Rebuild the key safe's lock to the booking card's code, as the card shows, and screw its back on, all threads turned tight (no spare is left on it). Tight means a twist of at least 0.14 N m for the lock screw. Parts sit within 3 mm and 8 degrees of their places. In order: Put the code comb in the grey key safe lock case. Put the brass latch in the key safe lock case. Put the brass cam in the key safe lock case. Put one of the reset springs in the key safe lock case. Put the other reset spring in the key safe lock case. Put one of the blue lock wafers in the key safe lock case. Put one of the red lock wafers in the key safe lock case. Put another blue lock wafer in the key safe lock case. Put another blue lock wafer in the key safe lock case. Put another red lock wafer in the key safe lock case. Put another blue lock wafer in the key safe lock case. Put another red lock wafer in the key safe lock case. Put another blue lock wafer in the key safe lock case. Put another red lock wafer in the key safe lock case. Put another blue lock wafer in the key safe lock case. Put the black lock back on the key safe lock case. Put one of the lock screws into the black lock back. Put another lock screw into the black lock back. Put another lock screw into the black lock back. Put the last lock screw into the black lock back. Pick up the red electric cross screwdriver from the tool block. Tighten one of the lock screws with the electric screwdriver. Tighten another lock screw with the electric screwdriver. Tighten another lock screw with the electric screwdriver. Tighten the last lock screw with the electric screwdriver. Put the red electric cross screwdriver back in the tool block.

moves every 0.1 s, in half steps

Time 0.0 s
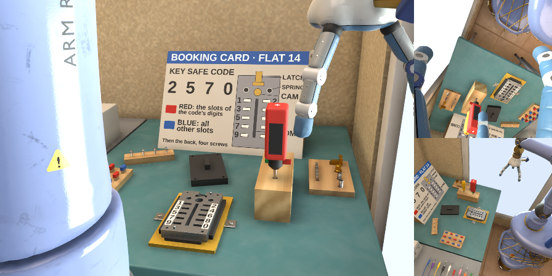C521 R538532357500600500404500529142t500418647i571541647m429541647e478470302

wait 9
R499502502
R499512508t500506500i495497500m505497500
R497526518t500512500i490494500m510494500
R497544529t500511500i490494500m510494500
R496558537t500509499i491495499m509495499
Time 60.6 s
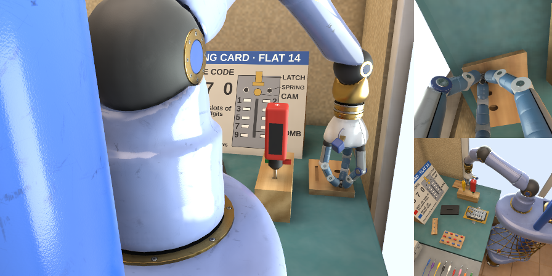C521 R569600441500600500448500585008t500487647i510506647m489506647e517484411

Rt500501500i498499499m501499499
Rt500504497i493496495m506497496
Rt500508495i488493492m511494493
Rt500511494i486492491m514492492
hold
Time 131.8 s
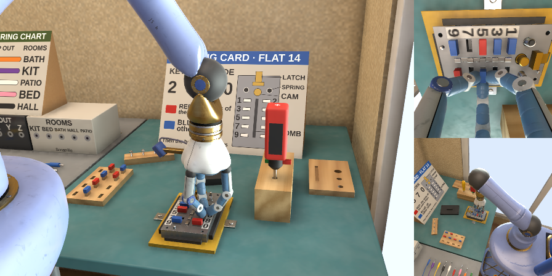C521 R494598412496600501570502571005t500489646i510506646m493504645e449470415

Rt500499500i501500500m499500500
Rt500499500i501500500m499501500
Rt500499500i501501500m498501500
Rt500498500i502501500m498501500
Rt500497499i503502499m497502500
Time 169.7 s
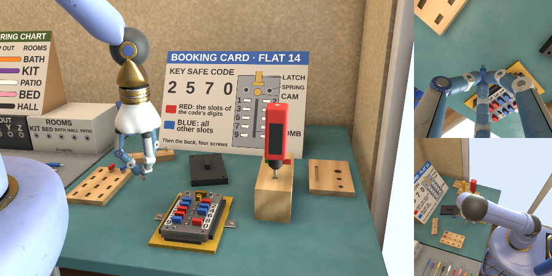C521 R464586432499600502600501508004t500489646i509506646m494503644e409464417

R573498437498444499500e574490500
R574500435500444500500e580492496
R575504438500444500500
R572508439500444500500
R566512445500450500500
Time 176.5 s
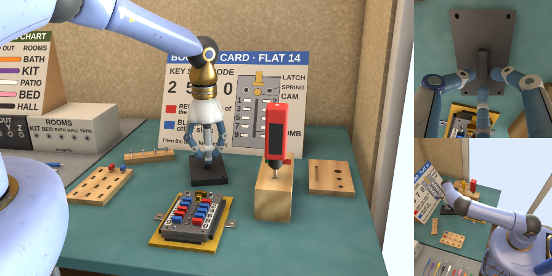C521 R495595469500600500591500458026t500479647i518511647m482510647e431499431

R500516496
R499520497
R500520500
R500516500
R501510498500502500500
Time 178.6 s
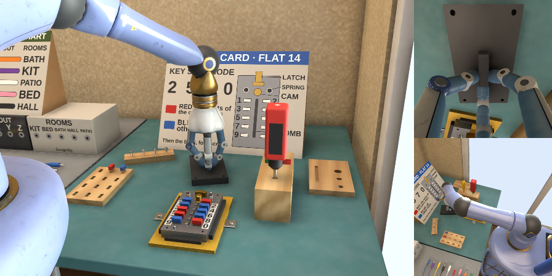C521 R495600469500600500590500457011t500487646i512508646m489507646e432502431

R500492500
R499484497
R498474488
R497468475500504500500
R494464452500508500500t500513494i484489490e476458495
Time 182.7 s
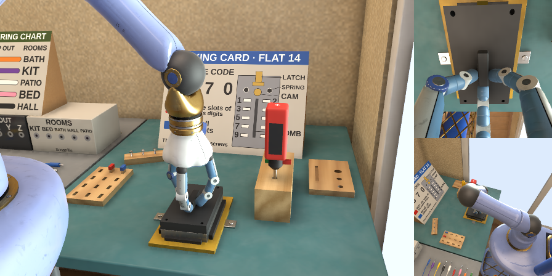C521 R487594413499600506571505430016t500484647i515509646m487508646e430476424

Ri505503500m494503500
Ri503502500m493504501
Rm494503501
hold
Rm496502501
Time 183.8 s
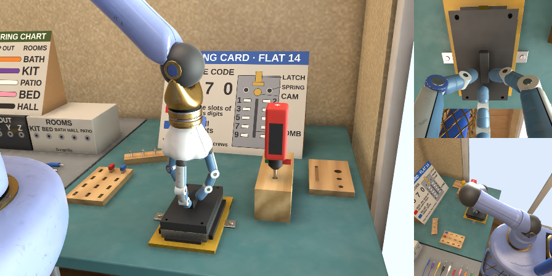C521 R487590414499600506571505430021t500483647i515509646m483510647e428474423

R487472553498496499500t500504498i495497498m506497497
R480480582498496499500t500499500i499499500m503499500e450506506
R474486602498494499500t500499500m502499500e449516509
R472488607498494499500e455520510
R473490610500492500500e464524509
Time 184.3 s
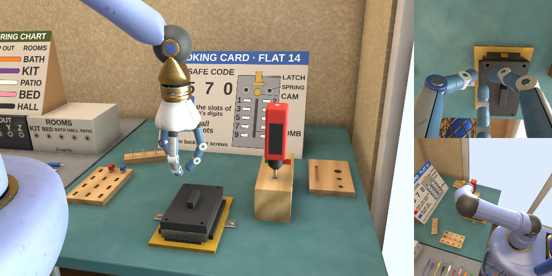C521 R481585437499600503574503433018t500483646i514508646m485509646e416475424

R473494610500492500500e471530512
R473496610500494500500e480534513
R473500610500494500500
R473504610500494500500
R472506612500492500500
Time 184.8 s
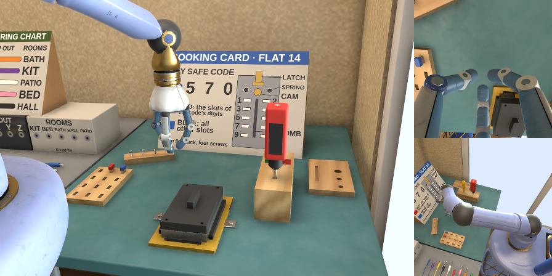C521 R474585466499600501578501438018t500483646i514508646m485509646e411485428

R473510610500492500500
R473512608500494500500e515562517
R474516606500494500500
R475520598503494499500
R485526569503496499500
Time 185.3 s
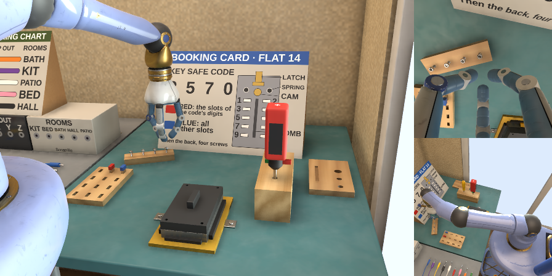C521 R467589493500600499582499443018t500483646i514508646m485509646e417501432

R492532542
R497530518504498502500
R501522507
R502510501502500501500
hold
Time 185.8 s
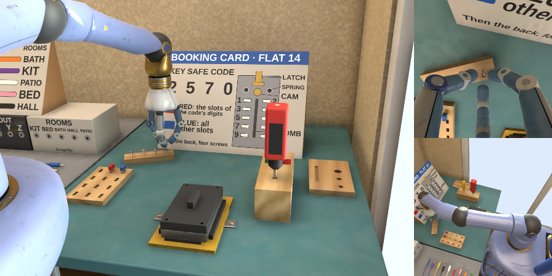C521 R466594497500600500582500443018t500483646i514508646m485509646e422508433

hold
R500500500
R500502500
R501510498
R502518496
R502520496
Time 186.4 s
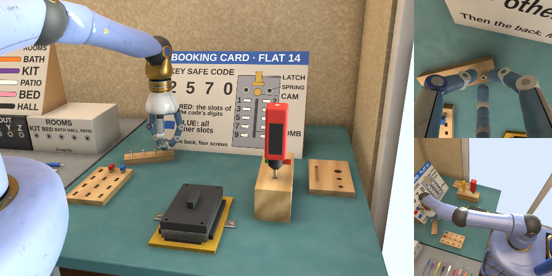C521 R466597497500600500582500443018t500483646i514508646m485509646e422509433

R503520499
R500514500
R500508500
R500504500
hold
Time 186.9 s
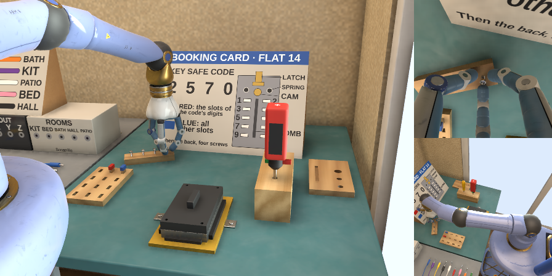C521 R466600496500600500582500443018t500483646i514508646m485509646e423511433

hold
Rt500502500i498499500m502499500
Rt500504500i496498500m504498500
Rt500504500
Rt500504500i496498500m504497500
Rt500501500i499499500m501499500
Rt500504498i494496497m506496497
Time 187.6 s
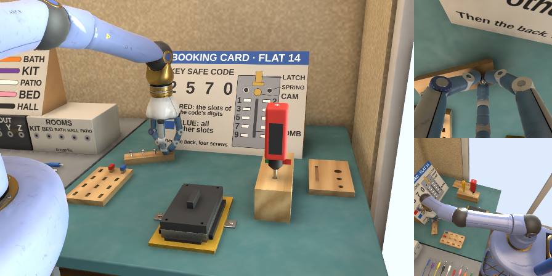C521 R466600496500600500582500443009t500488646i510506646m488507647e423511433

Rt500508496i489494494m512493493
Rt500510495i487493492m514492492
Rm510494494
hold
Ri492495495
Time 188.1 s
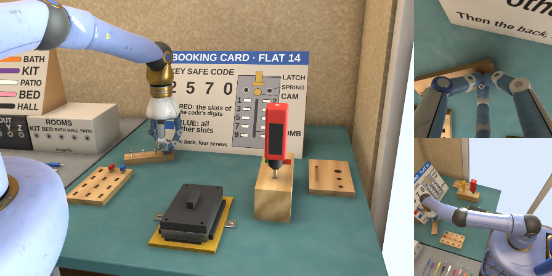C521 R466600496500600500582500443000t500491645i505503644m493504644e423511433

hold
hold
R500482500
R502464496
R508456481
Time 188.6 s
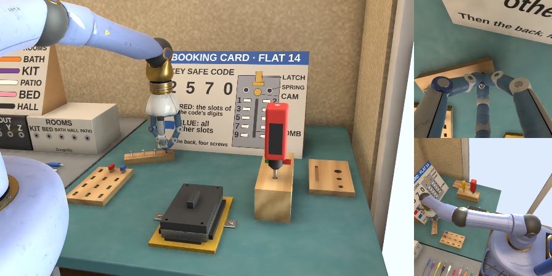C521 R466596496500600500582500443000t500491645i505503644m493504644e422508433

R519458464
R530464441e476452495
R542468424e480450492
R546474413e489450491
R548478407e498450488
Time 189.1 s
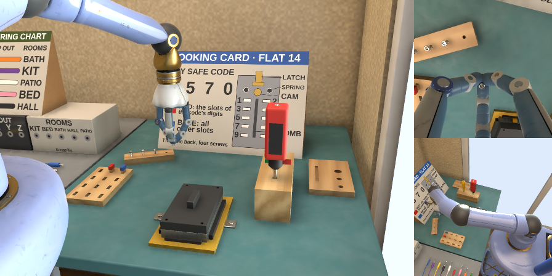C521 R475588480500600501582501443000t500491645i505503644m493504644e417495431

R549482406498498499500e505456489
R551486406e513464490
R551490406e519468490
R551492406e525470491
R549494406e530474490
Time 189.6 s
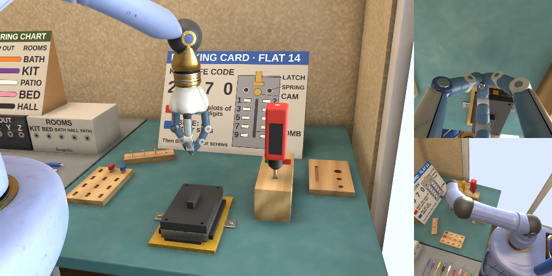C521 R486584458500600501583501444000t500491645i505503644m493504644e420484428

R549498406498498499500e534478490
R547504411e538486492
R544510419e539494494
R534518436
R522524457
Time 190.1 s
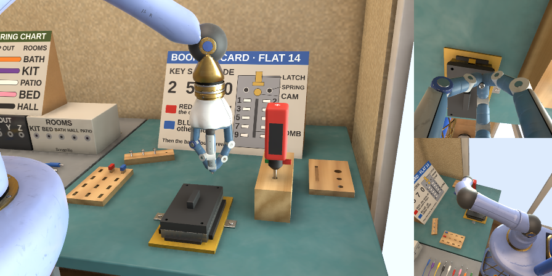C521 R499586434500600501583500445000t500491645i505503644m493504644e430481426

R510524480
R502520494
hold
R500502500
hold
hold
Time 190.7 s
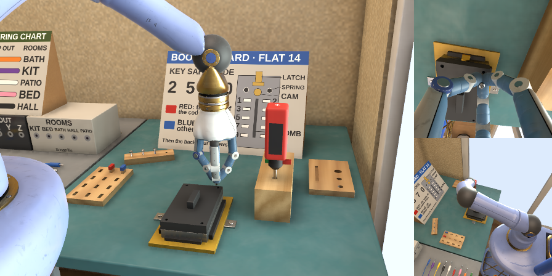C521 R500590431500600500583500445000t500491645i505503644m493504644e432482426

R502502501499500502500
R505506504496500505500i492496495m508494494
R506508502496500505500
R503508499
R500508496499500502500
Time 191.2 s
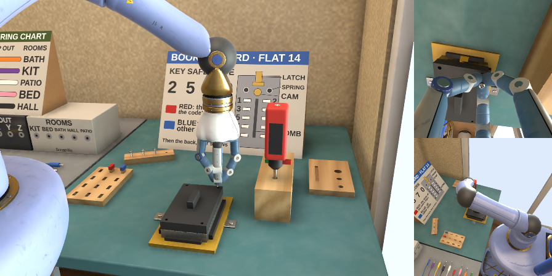C521 R501592432498600498583501445000t500491645i505503644m493504644e434485427

R499510497
R500510500
hold
hold
Ri493496496m507494496
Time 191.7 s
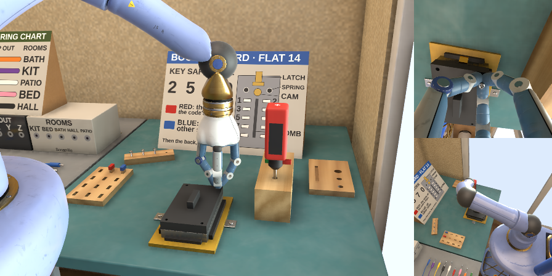C521 R501594431497600498583501445000t500491645i505503644m493504644e435486427

Rt500503498i496498498m504497498
Rt500499500i500501500m501500500
R500500500i501500500m500501500
Rt500499500i502501500m499501500
Rt500498500m498501500
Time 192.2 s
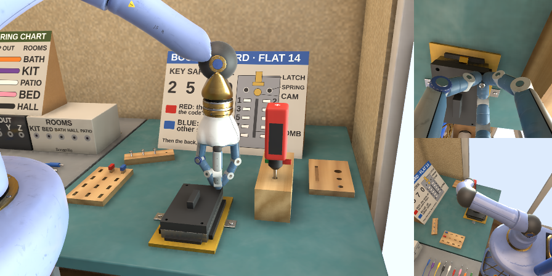C521 R501594431497600498583501445003t500489645i507504644m492505645e435486427

Rt500497500i502501500m497501500
hold
Rt500497501i505503501m497502501
Rt500497501m497502501
Ri505503501m497502501
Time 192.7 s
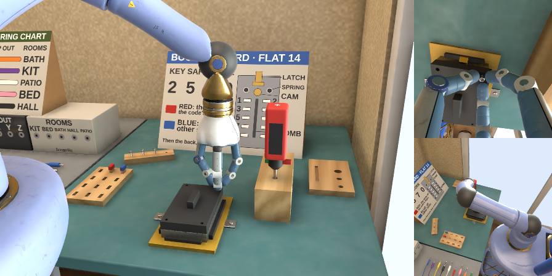C521 R501594431497600498583501445012t500485646i512506645m488507646e435486427

Rt500498501i503502501m497502501
hold
Ri501501501
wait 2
R500496500
R500488500
R494478509
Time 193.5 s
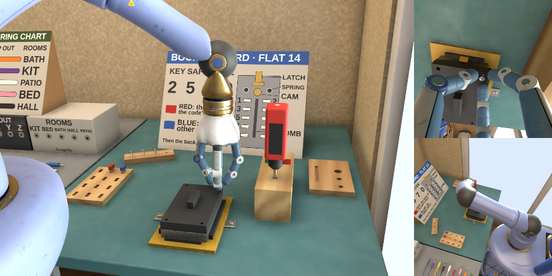C521 R501593431497600498583501445017t500483647i514508646m486508646e435485427

R485472520
R473470541
R458474565501500498500
R445482581e445506508
R439488587e445512508
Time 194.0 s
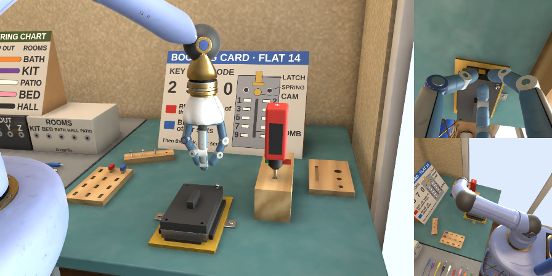C521 R492586444498600498583501445017t500483647i514508646m486508646e425483427

R439492592503502499500e451518508
R438494594e458518507
R438498594
R436502593
R436506593503500499500
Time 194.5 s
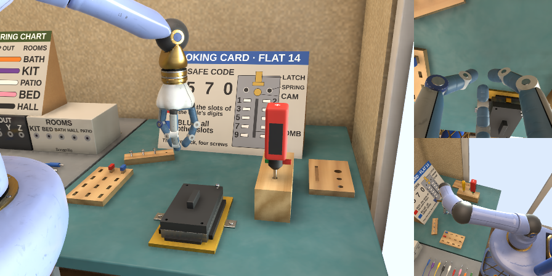C521 R476585469499600499583500444017t500483647i514508646m486508646e415488429

R437510591
R440514590503502499500
R443518587
R454524572
R467530549
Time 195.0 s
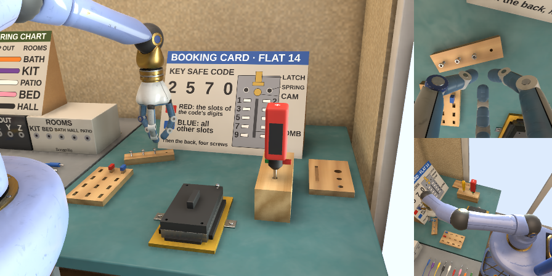C521 R461589491500600499582499443017t500483647i514508646m486508646e413499432

R482530527
R494526510e501524503
R499516502
hold
hold
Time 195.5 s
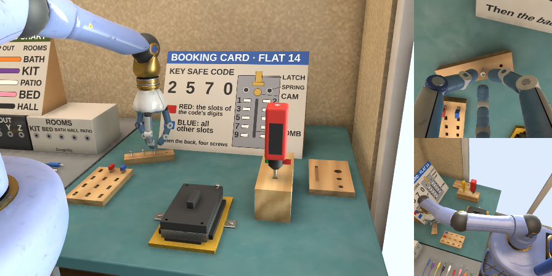C521 R458594495500600500582500443017t500483647i514508646m486508646e414505432

hold
R500508500501500498500
R500518500
R500522500
R502520501
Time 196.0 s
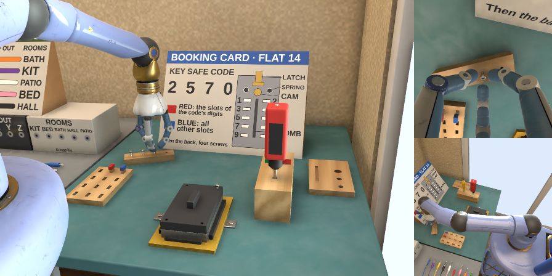C521 R458597495500600500582500443017t500483647i514508646m486508646e414506433

R500516500
R500510500
hold
hold
Rt500503500i498499500m502499500
Rt500505500i496498500m504498500
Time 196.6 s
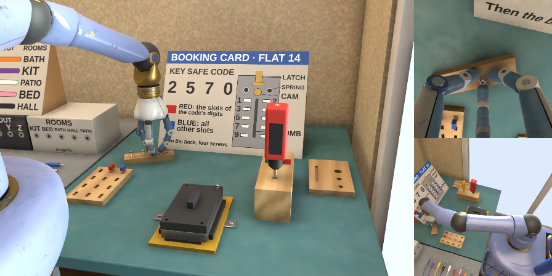C521 R458600495500600500582500443017t500484647i514508646m486508646e415508433

Rt500505500
Rt500504500i496498500m504498500
Rt500502499i498498499m502499499
Rt500505497i493496496m507496496
Rt500501499i499499499m501499499
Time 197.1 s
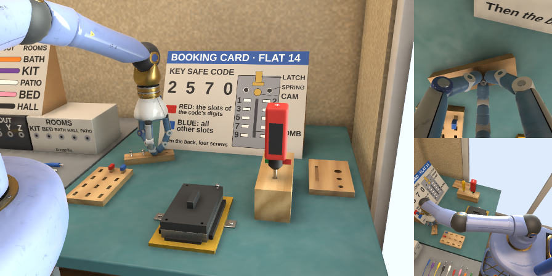C521 R458600495500600500582500443006t500490646i510505646m490506646e415508433

Rt500504498i494497497m505497497
Rt500507497i491495495m509495495
Rt500509496i489494494m511494494
hold
hold
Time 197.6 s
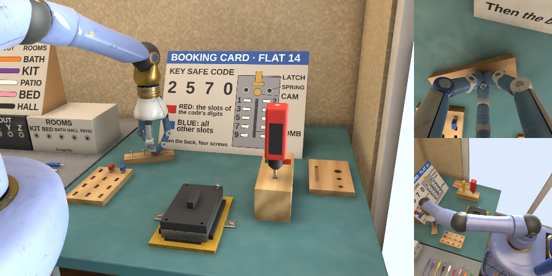C521 R458600495500600500582500443000t500493645i507504644m493504644e415508433

Rm510494494
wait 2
R500480500
R502460496
R508450480
R517456459
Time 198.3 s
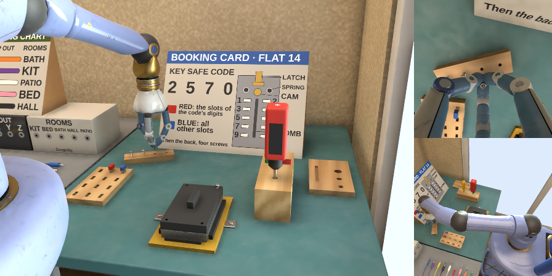C521 R459593494500600500582500443000t500493645i507504645m493504644e413502432

R529462434e476450490
R539470414499498502500
R543476405
R542480401
R543484399496500500500
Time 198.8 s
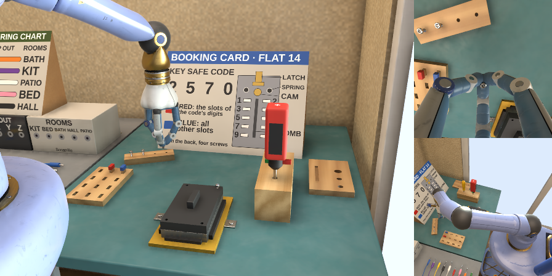C521 R468586472499600501583501444000t500493645i507504645m493504644e409487428

R543488399496498500500e511466489
R545494400e516472492
R545496400e523472492
R544502403497500501500e531478493
R541508411
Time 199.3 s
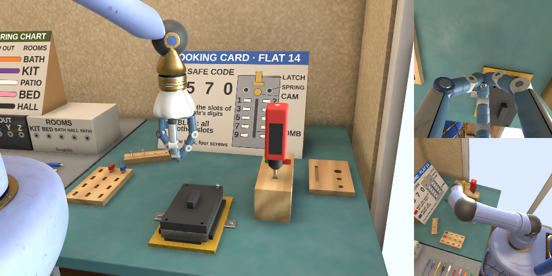C521 R479584449499600500583501445000t500493645i507504645m493504644e415479426

R530518432
R519524454
R510526476
R505520493
R501510498
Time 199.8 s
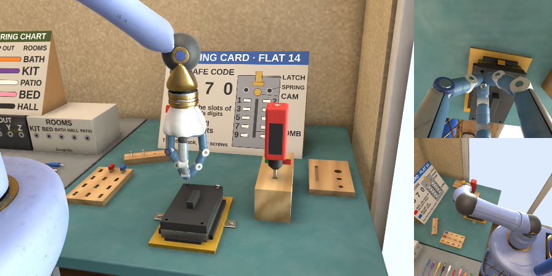C521 R484590435498600500583501445000t500493645i507504645m493504644e421479426

hold
hold
hold
R499500502
R499504502501500498500
R497508503502500494500
